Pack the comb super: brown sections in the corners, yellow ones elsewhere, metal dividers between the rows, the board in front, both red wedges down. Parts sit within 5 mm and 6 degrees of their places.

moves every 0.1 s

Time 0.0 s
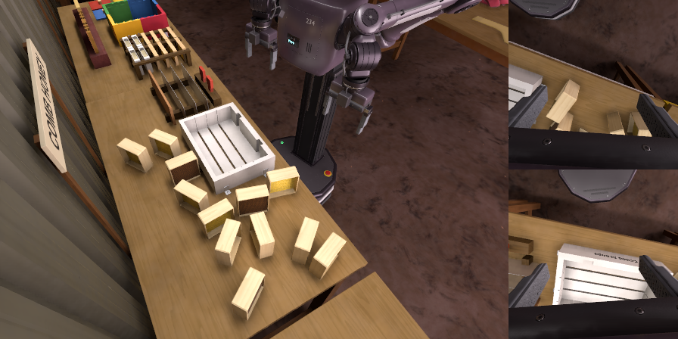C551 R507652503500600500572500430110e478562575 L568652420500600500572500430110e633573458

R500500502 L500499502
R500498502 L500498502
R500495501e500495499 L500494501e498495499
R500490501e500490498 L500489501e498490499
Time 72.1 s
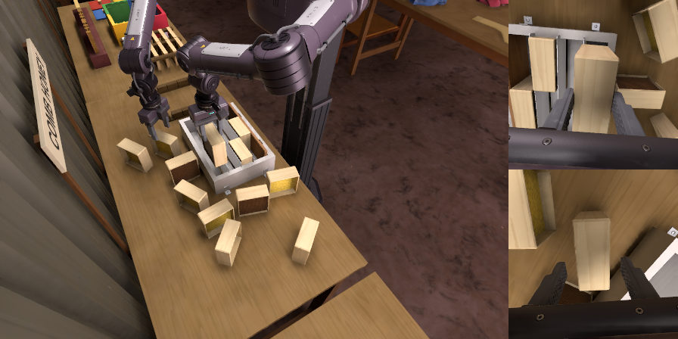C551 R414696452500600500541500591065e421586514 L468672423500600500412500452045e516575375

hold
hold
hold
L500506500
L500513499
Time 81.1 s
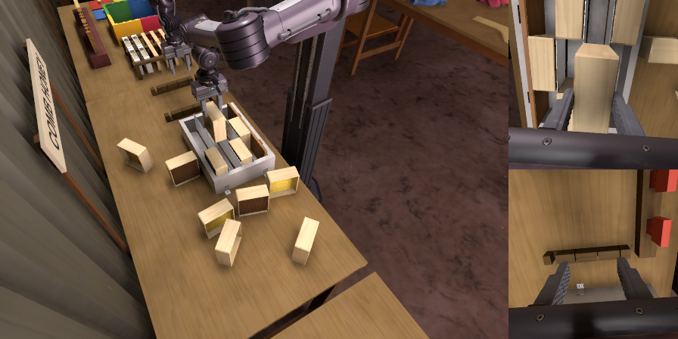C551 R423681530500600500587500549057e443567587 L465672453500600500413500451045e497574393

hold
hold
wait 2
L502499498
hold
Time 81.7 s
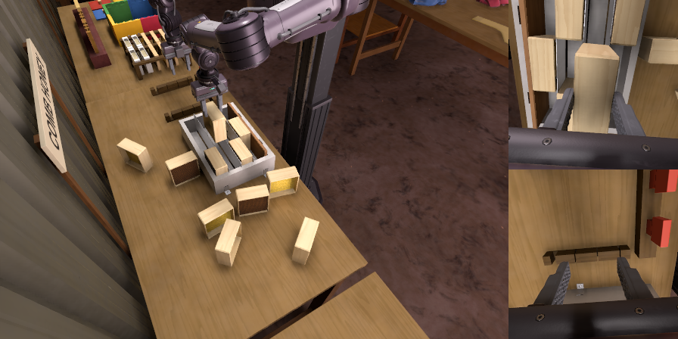C551 R423681530500600500587500548057e443567587 L465672452500600500413500451045e497574393

hold
L501500500
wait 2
L501506500
L501513500
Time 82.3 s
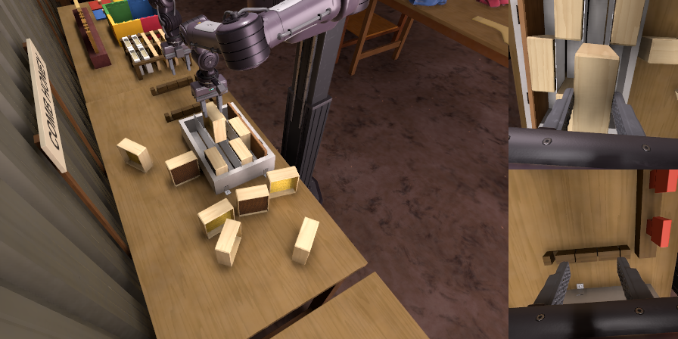C551 R423681530500600500587500549057e443567587 L465672453500600500413500451045e497575393

L501517500
L501518500500500501500
L502520500
L501521500
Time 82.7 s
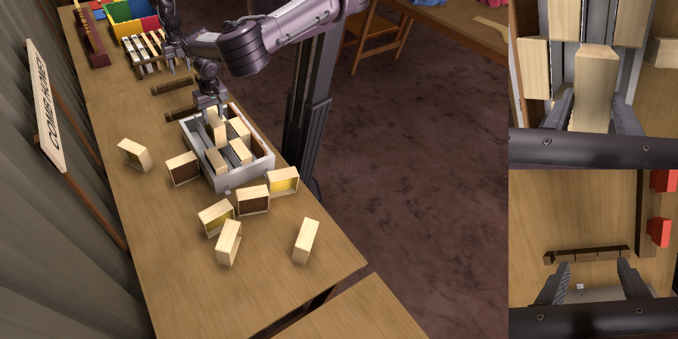C551 R423681530500600500587500549057e443567587 L465680453500600500413500451045e497580395

L501527499e498512508
L501531500
L502528500
L502523500
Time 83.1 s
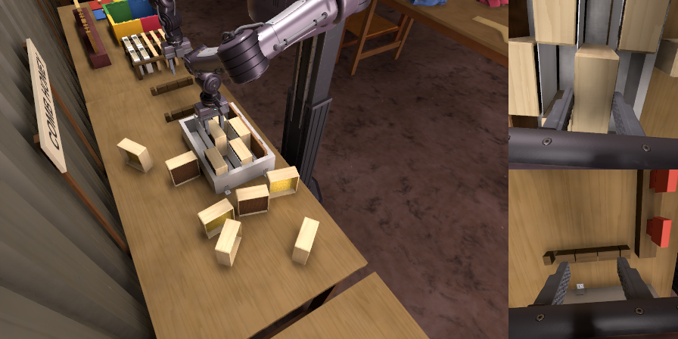C551 R423681530500600500587500548057e443567587 L465694453500600500413500452045e497586398

R502499499 L501517500
L502512499500500500512
L501506499
hold
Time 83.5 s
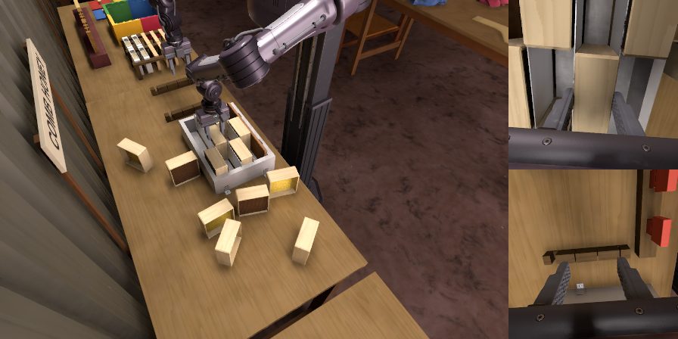C551 R423681530500600500587500548057e443567587 L465700452500600500412500452045e497590400

hold
L502498500
L502490500
L502482499500499500508
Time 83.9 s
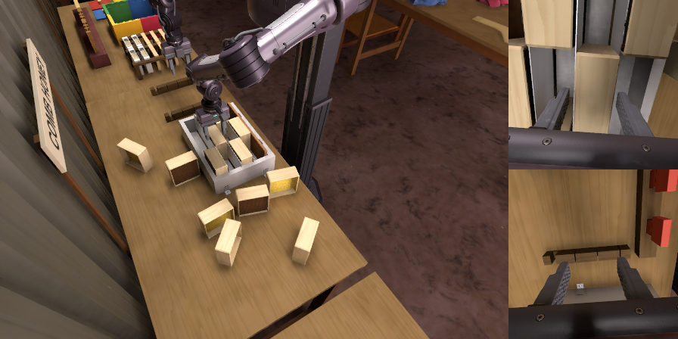C551 R423681530500600500587500549057e443567587 L465700452500600500412500452057e497589399

L505477497500497500500
L511476493500494500500e504486487
L518483488500490500500
L525492482500486500500
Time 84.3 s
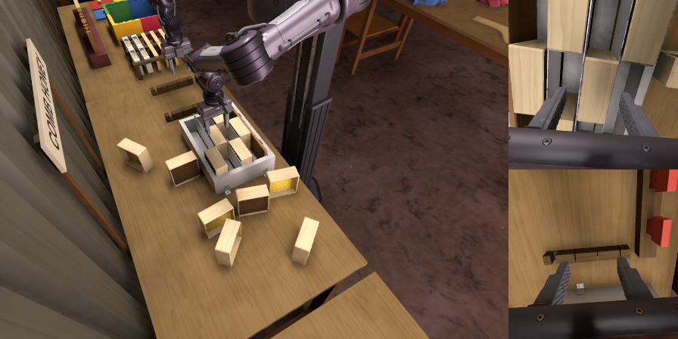C551 R423681530500600500587500549057e443567587 L469689449500600500417500444065e500584393

L533497477500481500500
L538498473500477500500
L541499471500476500500e535499470
L541499470500476500500e538496471
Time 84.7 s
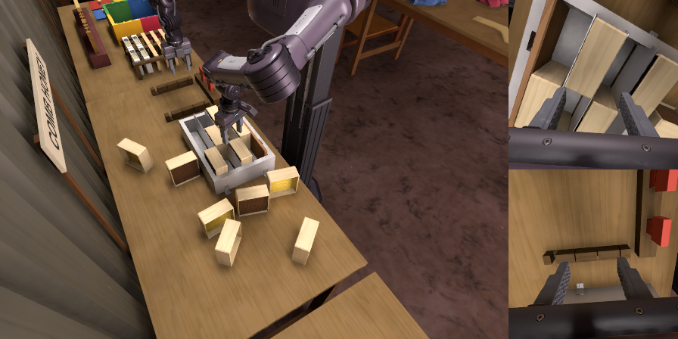C551 R423681529500600500587500549057e443567587 L485689438500600500440500420065e514584379

L541498471500475500500e543497473
L541499471500475500500e547496475
L541499470500475500500e551494478
L541499470500476500500e554492482
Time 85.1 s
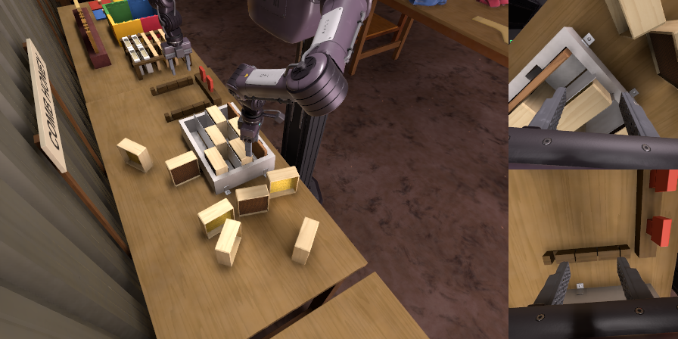C551 R423681530500600500587500549057e443567587 L502688425500600500475500403065e535582368

L541499471500476500500e557490486
L539499472500476500500e558490492
L535500475500479500500e553490497
L530502479500483500500e548494502
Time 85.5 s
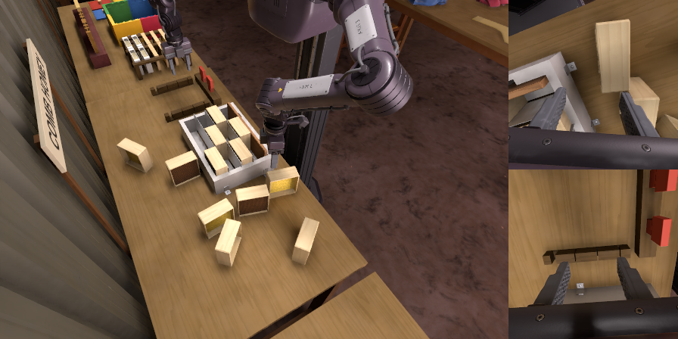C551 R423681529500600500587500549057e443567587 L517688414500600500507500400065e560578364

L523509484500486500500e538500504
L517516488500490500500e522504505
L510517493500495500500
L504515497500498500500
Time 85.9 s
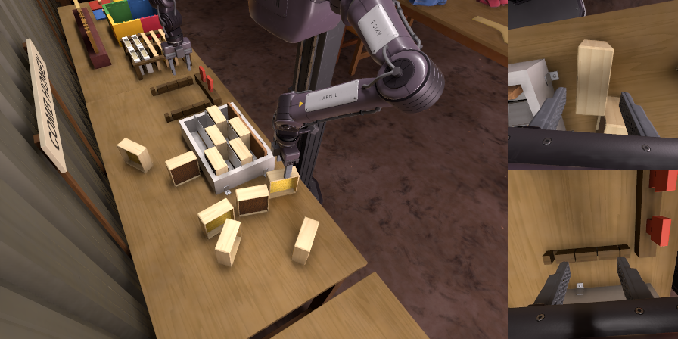C551 R423681529500600500587500548057e443567587 L527693407500600500526500404065e572578366

L501509500
hold
hold
L502499500
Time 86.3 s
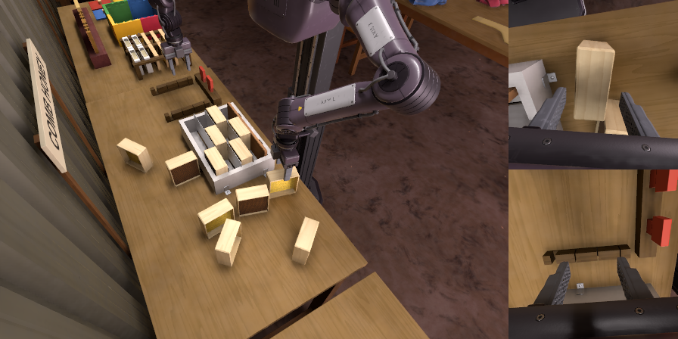C551 R423681529500600500587500549057e443567587 L526696407500600500527500404065e571580366

L502500500
L502505501
L503511502
L502513502
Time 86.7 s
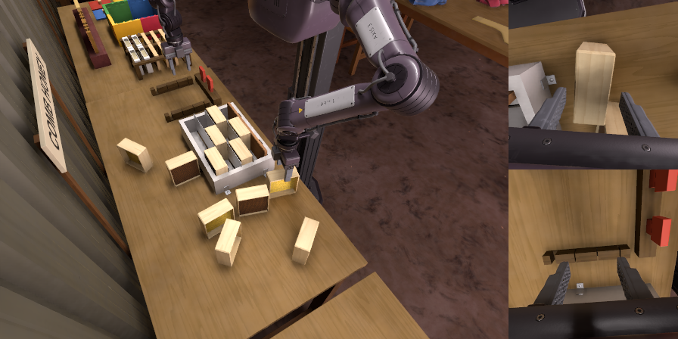C551 R423681529500600500587500549057e443567587 L527697407500600500527500404065e570581366

L501511501500501500460
L501506501500501500460
L501502500500500501460
hold
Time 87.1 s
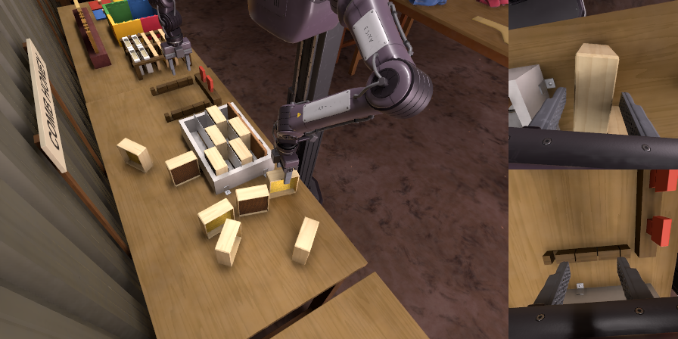C551 R423681529500600500587500549057e443567587 L527702407500600500526500403065e569582366

hold
hold
hold
L501499500500500500460
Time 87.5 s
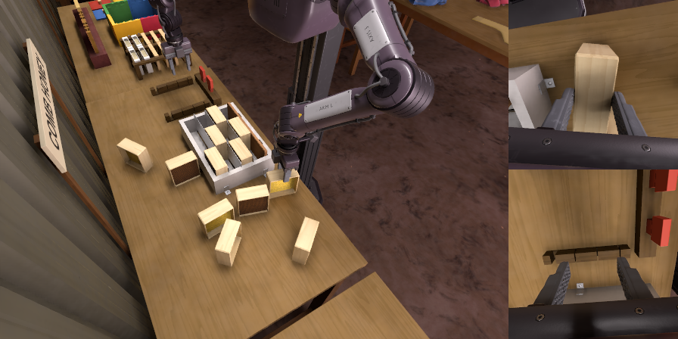C551 R423681529500600500587500549057e443567587 L527702407499600500526500404047e569582366

L501499500500500500490
L501500501500500500490
L501498501500500500490
L501491500
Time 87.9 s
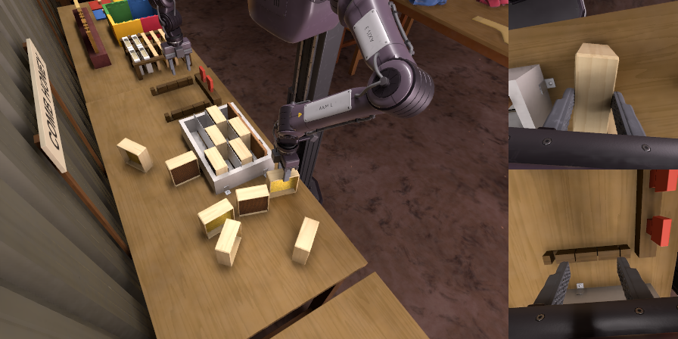C551 R423681529500600500587500549057e443567587 L527701408500600500526500404045e569582366

L501481500
L501468500
L501457501e515481500
L499452503500502500500e510480500
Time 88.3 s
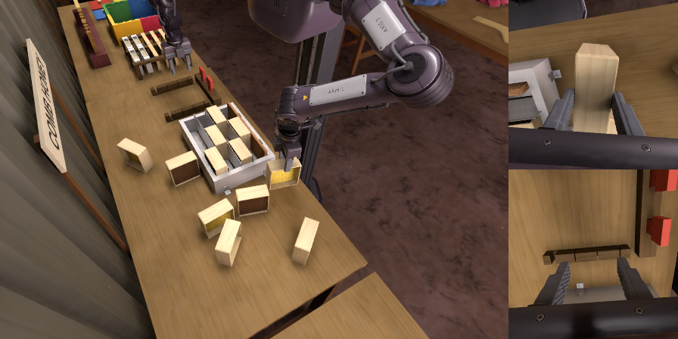C551 R423681529500600500587500549057e443567587 L527688407499600500526500404045e576576366

L495451506500504499500e503485498
L487456514500510499500e483493495
L480463522500516499500e460497491
L472475528499521500500e438500491
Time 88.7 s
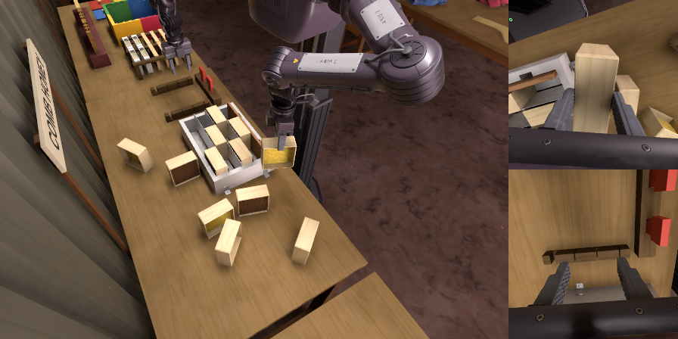C551 R424681529500600500587500548057e443567587 L520667415500600500508500400045e569572364

L467486533499525500500e424504497
L465495537500527500500e418499505
L465501537500527500500e419496516
L466503537500527500500e428497522
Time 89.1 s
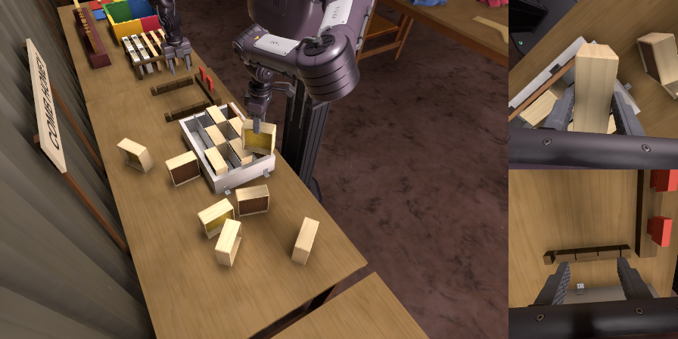C551 R423681529500600500587500549057e443567587 L506666428500600499472499404045e534571366

L466503538501527500500e435492528
L466503537501527500500e443492532
L465503535500527500500e452498533
L467503534500526501500e461503533
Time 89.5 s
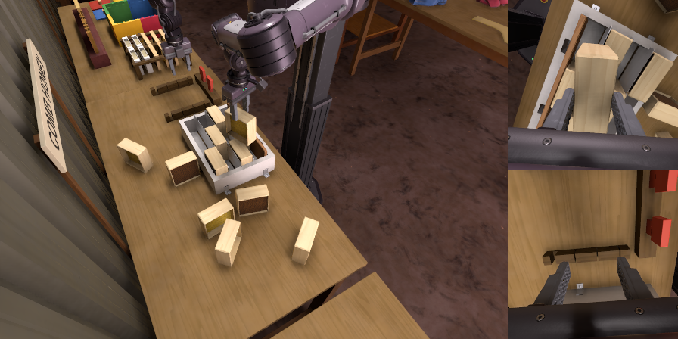C551 R423681530500600500587500548057e443567587 L490667445501600499435500424045e508570380

L469502533501524501500e468502532
L475502527501520500500e475500528
L482502520500515500500
L489504512500509501500
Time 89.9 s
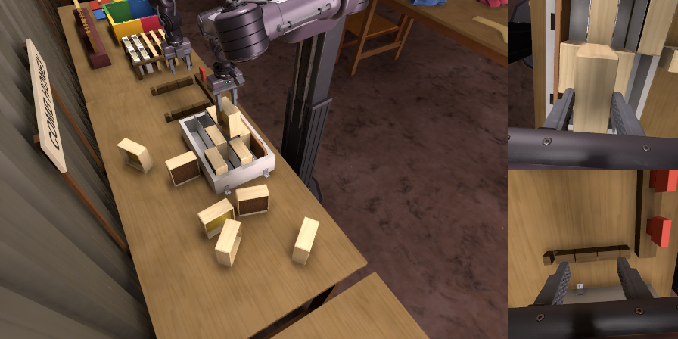C551 R423681530500600500587500549057e443567587 L477669458500600499414500449045e497570393

L495506506500505501500
L499505502
hold
hold
hold
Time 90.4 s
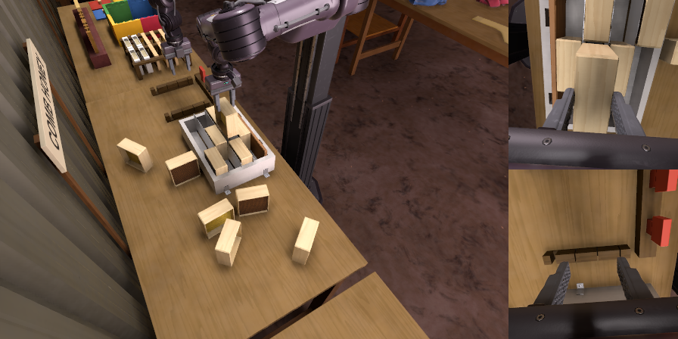C551 R423681529500600500587500549057e443567587 L476671459500600499413500451045e495571395

L502506499501500500500
L502512498
L501516498
L501518499
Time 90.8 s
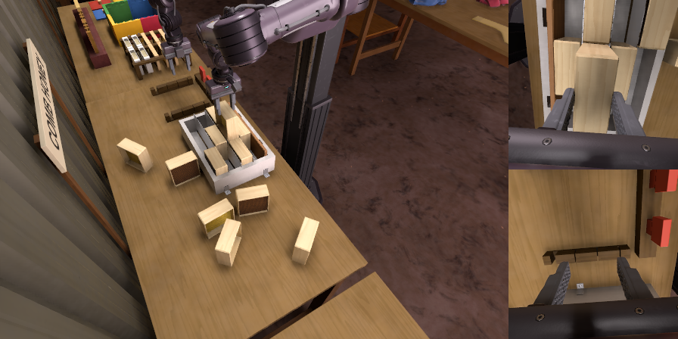C551 R423681530500600500587500548057e443567587 L476675458500600500413500451045e496574395

L502519500
L501520501
L501525500
L502529500
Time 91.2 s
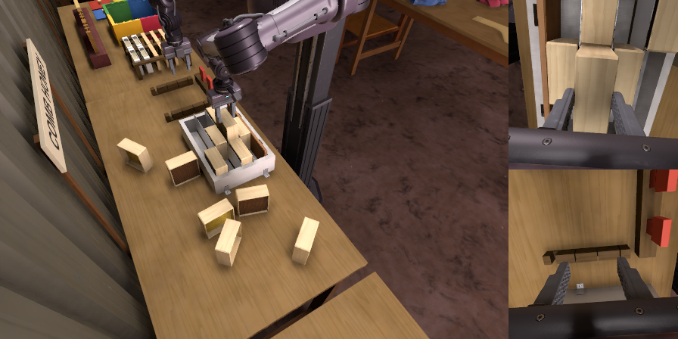C551 R423681530500600500587500549057e443567587 L476685458500600500413500451045e496580397

L502526499e499512507
L501521499
L501516500
L502511500500500501512
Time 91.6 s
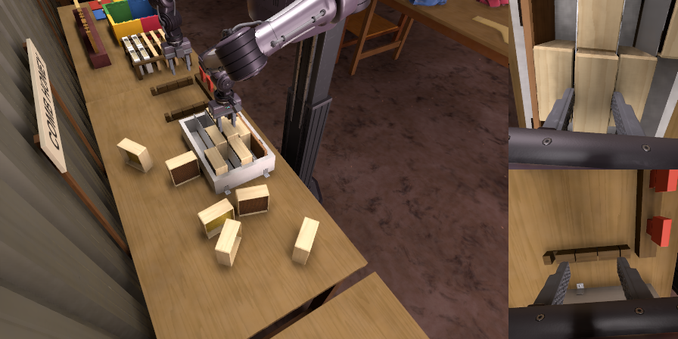C551 R423681530500600500587500548057e443567587 L476696458500600500413500451045e496585399

L502505500
hold
hold
hold
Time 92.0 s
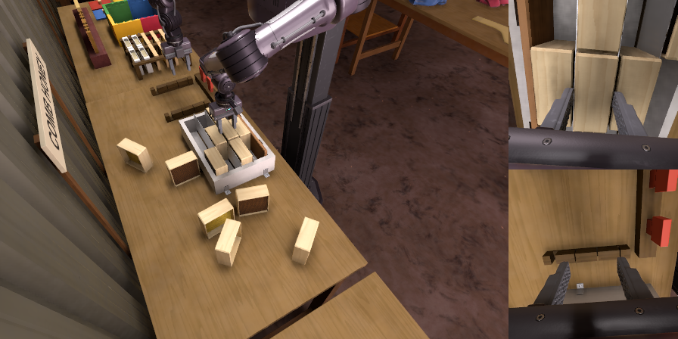C551 R423681530500600500587500549057e443567587 L476697458499600500413500451055e496586399

hold
R501499499500499500508 L501498499
R502500491500496500500 L501491499500501500500
R504500481500492500500 L501483496500502500508
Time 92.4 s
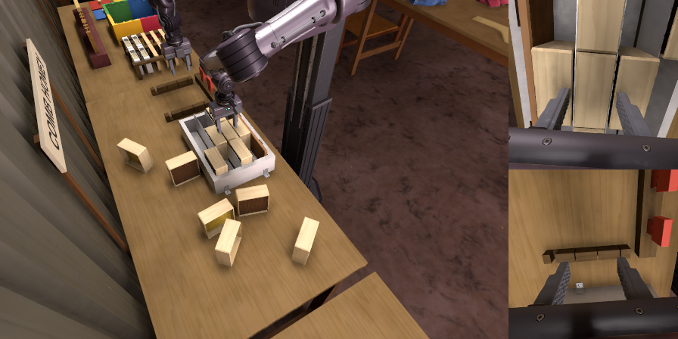C551 R423681528500600500586500551057e442567586 L476695458499600500412500452057e496585399

R506501468500487500500 L501481487500506500500
R506501457500482500500 L501484476500510500500
R507502451500479500500 L500490466500515500500
R508502449500478500500 L500496458500520500500e512480480
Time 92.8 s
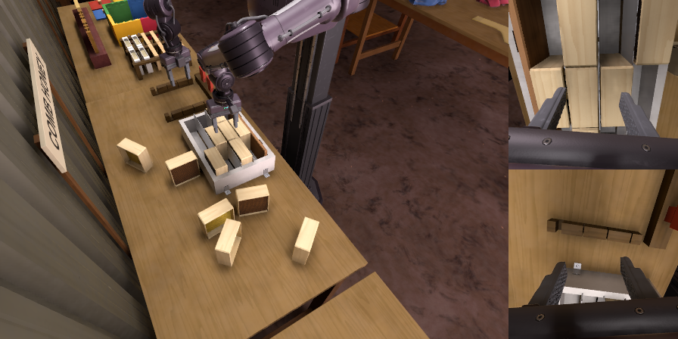C551 R425682511500600500570500571065e429570572 L475689448499600500406499466065e499577391

R508502450500478501500 L499498454500523500500
R508501450500478501500 L499498450500524500500e523489475
R508502450500478500500 L499498449500524500500e532500471
R508502449500478500500 L500499447500525500500e534506474
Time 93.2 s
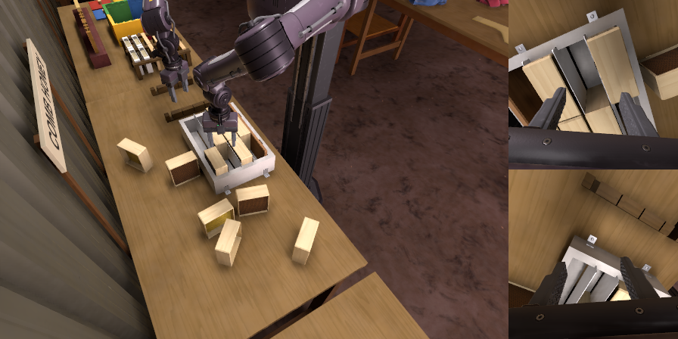C551 R428683488500600500542500591065e419573549 L474688427500600500400500501065e509572380

R508502449499478500500 L500499447500526500500e532503478
R508502450499479500500 L499499447500525500500e527499483
R507502450500479500500 L499498448499525500500e522496487
R507502450500478500500 L499498449499526500500e519497490
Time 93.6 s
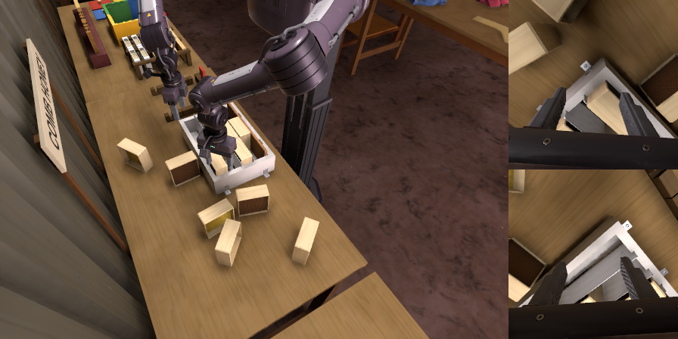C551 R431685465500600500510500600065e417575526 L473688403500600500408500539065e522572371

R507502450499478500500 L498498449500525500500e517499492
R507502450499478500500 L499498449500524501500e513500494
R507502451500478501500 L499499455499523501500e510500496
R507502452500479501500 L499500462499520500500e504504499
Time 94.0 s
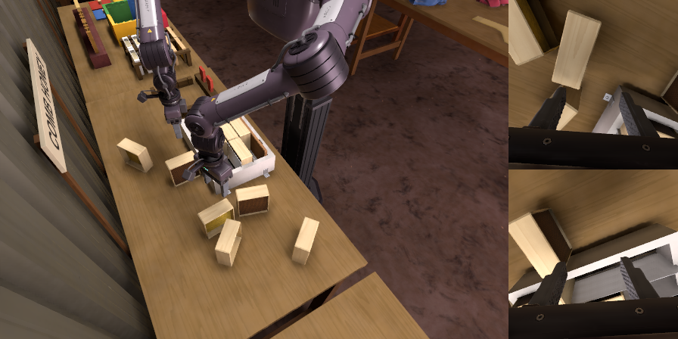C551 R434686442500600500475500597065e422576504 L473688381500600500428500569065e530571368

R507502457499481500500 L499507470500515500500e499508501
R505503464499483500500 L500515478500511500500
R503510473500487500500 L500517489499507500500
R503517480499491500500 L499514497
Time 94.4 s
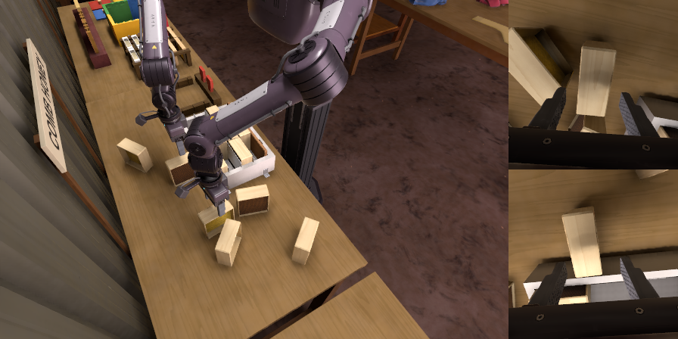C551 R436688426500600500453500588065e431578487 L472692370500600500441500581065e529574369

R502518490499495500500 L500509502
R500514498
R501508501
R501502502
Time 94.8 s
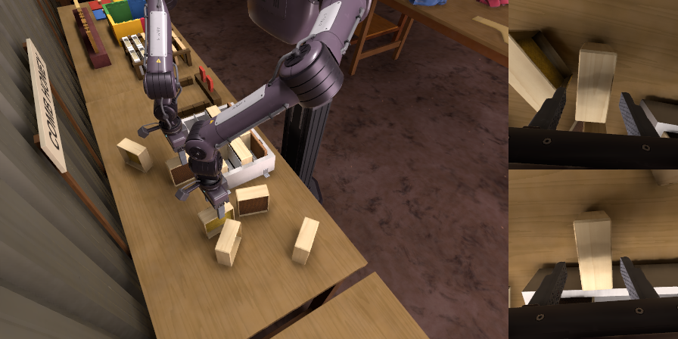C551 R437695422500600500447500585065e435583483 L472696370500600500442500581065e528576369

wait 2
L501499501
hold
R500499503
R499499504 L500498503
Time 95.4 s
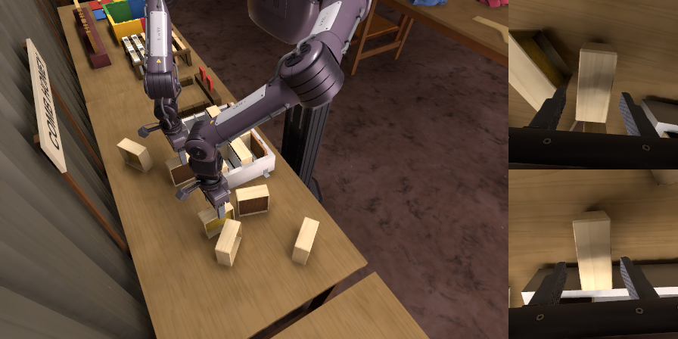C551 R437695422500600500447500585065e435583484 L472696370500600500442500581065e528576369

hold
hold
hold
R501507502
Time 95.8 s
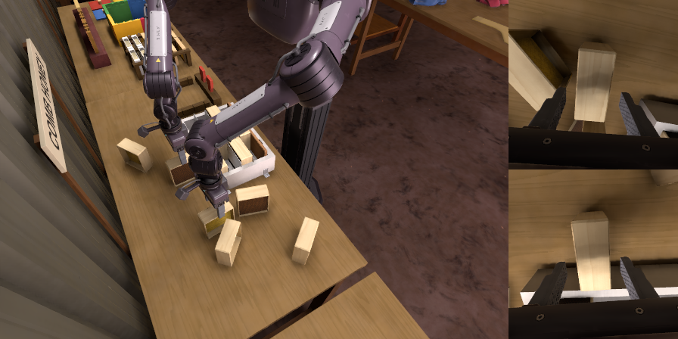C551 R436696422500600500447500585065e434583484 L472695370500600500442500581065e528576369

R500514501500501500500
R500516501
R500513501500500500460
R500507502499500500460
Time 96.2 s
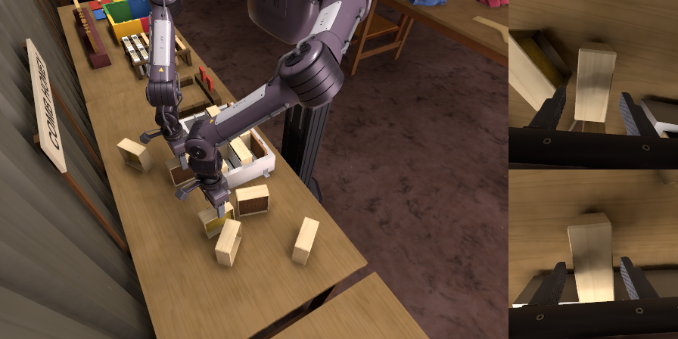C551 R436702422500600500448500585065e438587482 L472696370500600500442500581065e528576369

R501502502499500501460
hold
R501499502500500500460
R500498502500500500460
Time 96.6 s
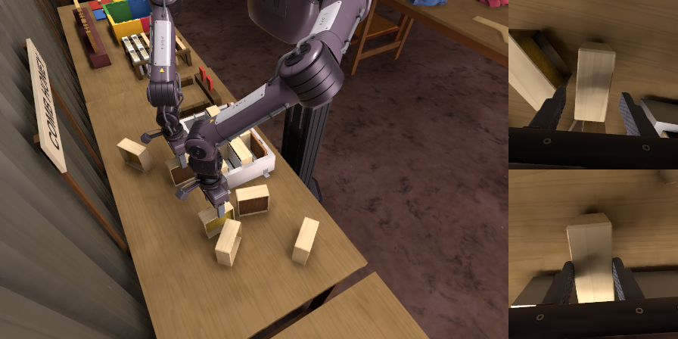C551 R436703422500600500448500586045e437588483 L472695370500600500442500581065e528576369

R500497502500500500490
R500490501500500500490
R500480502500500500490
R501466502
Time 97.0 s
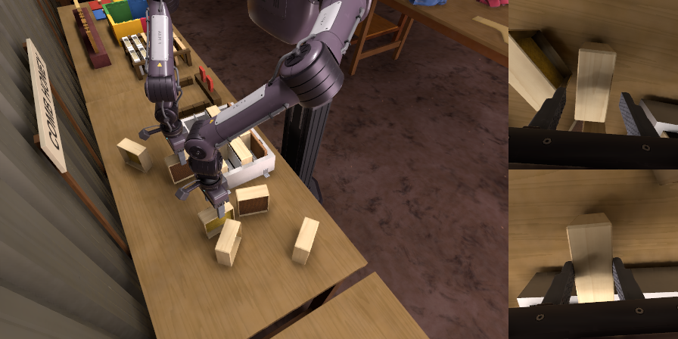C551 R436698422500600500448500585045e436585483 L472696370500600500442500581065e528576369

R500455502500501500500
R501451505500503500500
R502453510500507499500
R502461514500512499500
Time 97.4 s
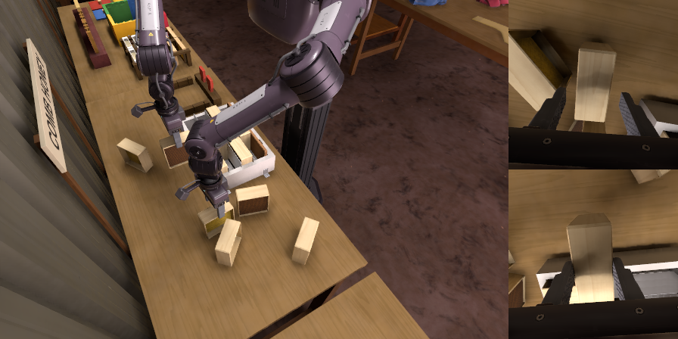C551 R436678424500600499453500588045e428573490 L472696370500600500442500581065e528576369

R501470519501516500500
R502478525501522500500e489491519
R503484529500527500500e488495524
R503490532500529500500
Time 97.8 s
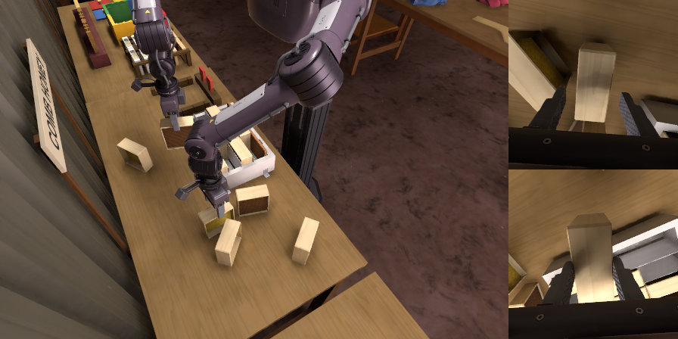C551 R437667435499600500489500599045e422569500 L472696370500600500442500581065e528576369

R504496534500530499500
R504499533500531499500
R503502533500531500500
R503503532500530500500
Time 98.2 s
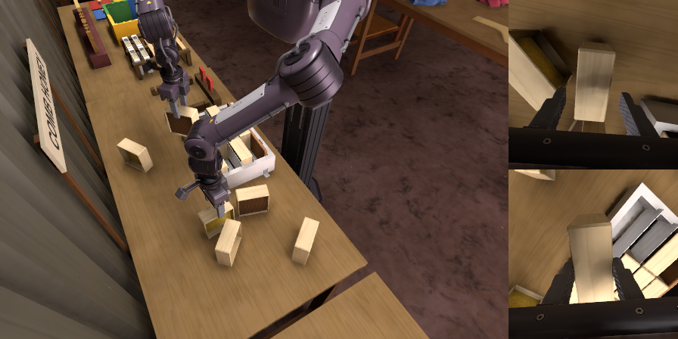C551 R439667450500600499536501593045e418572514 L472695370500600500442500581065e528576369

R504503532500530500500
R504502532501531500500e497502525
R504503532501530500500e497493522
R503503530500528500500e498493522
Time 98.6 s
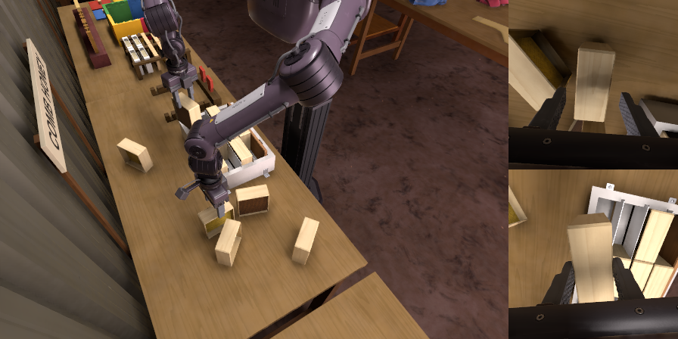C551 R440669464500600500574500567045e417572526 L472695370500600500442500581065e528576369

R503503526500524500500
R502505518500517500500
R502507510500510500500
R501505505
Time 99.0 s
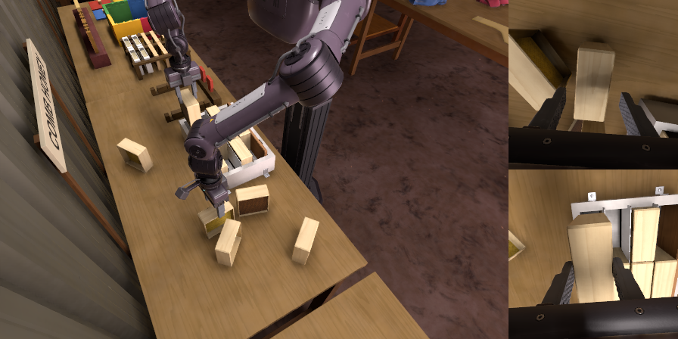C551 R441671470500600500587500549045e417573533 L472695370500600499442500581065e528576369

hold
R501499500500500500500
hold
R501500501
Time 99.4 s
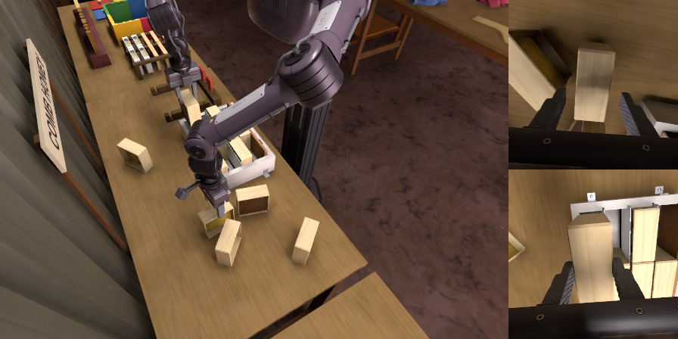C551 R441671470500600500587500549045e417573534 L472695370500600500442500581065e528576369

R501506500
R501512500
R501516500
R501519500
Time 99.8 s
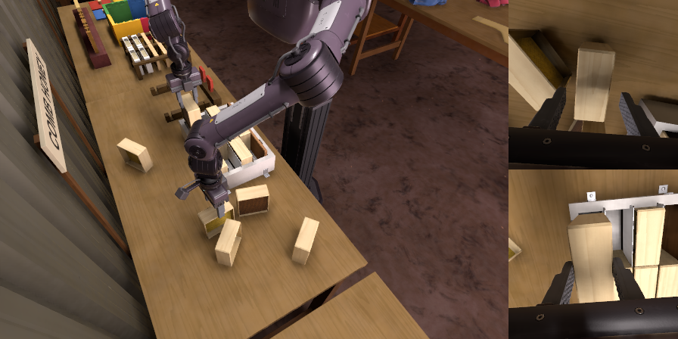C551 R441678470500600500587500549045e417576533 L472695370500600500442500581065e528576369

R501520500
R501521501
R501526501
R501531501e504514489 L501500501500500500491
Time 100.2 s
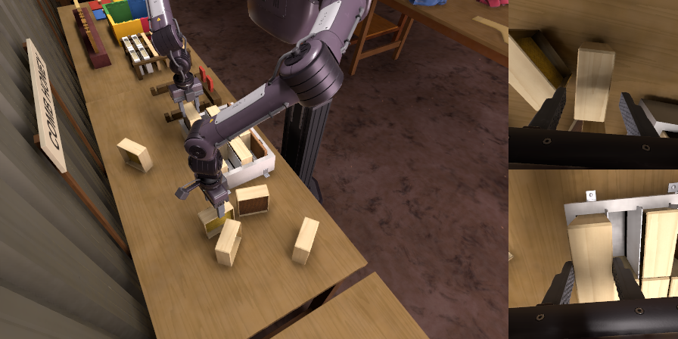C551 R441689470500600500587500549045e418581531 L472695370500600499442500581065e528576369

R500529501 L501506500500501500500
R500523500 L501511500500502500500
R501517501 L501513501
R501512501500500500512 L501511501500501500460
